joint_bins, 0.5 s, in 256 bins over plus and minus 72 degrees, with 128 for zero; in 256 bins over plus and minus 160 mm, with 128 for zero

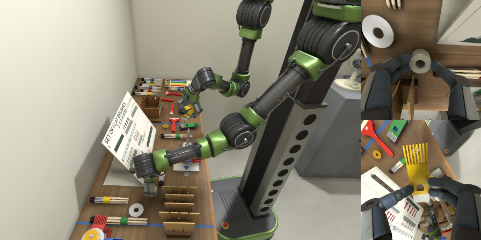R joints -32 -8 129 -40 -105 -119, 390 -106 209, 1 2 -100, -71 71 1, 25, tips 0 -21 129, 12 21 131, -12 21 131. L joints 3 31 49 37 -94 69, 617 180 41, 0 0 -100, -28 -96 0, 38, tips 0 28 145, 12 -27 147, -12 -27 146. Torso joints 723. Base. Camera 640 737 808, -19 -79 -59, -98 21 4

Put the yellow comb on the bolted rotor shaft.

112 145 115 138 138 102 21 128 128 128 128 128 128 128 128 128 128 128 128 128 128 128 47 128 128 128 128 128 128 128 128 128 128 128 128 128
